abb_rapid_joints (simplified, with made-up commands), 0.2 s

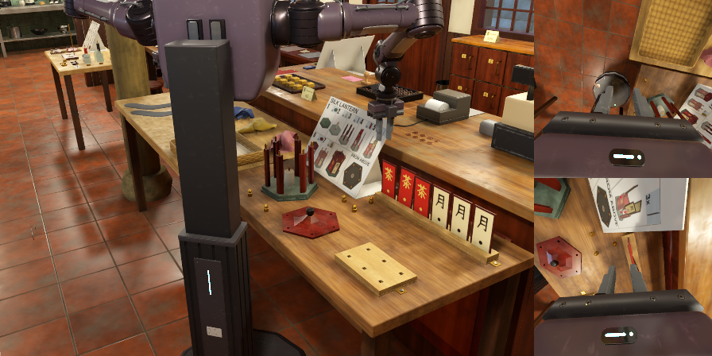R joints 96 71 -122 97 -64 -1 80, 424 -411 247, -1 0 -100, 57 -82 0, 26. L joints 124 72 -124 114 -84 9 1, 413 348 402, 0 -1 -100, 78 -63 0, 36. Torso joints 939. Base. Camera -1203 -502 826, 87 27 -41, 28 -96 -4
T_ROB_R: MoveAbsJ [95.9,71.0,-122.2,96.7,-63.6,-1.1,80.2], v10, fine, tool0;
T_ROB_R: g_MoveTo 25.6;
T_ROB_L: MoveAbsJ [123.5,71.7,-124.0,114.1,-83.9,8.6,1.1], v10, fine, tool0;
T_ROB_L: g_MoveTo 35.8;
Set_torso [939.4];
Set_base [0.0,0.0,0.0];

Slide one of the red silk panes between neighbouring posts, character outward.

T_ROB_R: MoveAbsJ [90.5,68.3,-123.7,90.5,-56.7,-0.4,71.9], v300, fine, tool0;
Set_base [0.0,0.1,0.0];
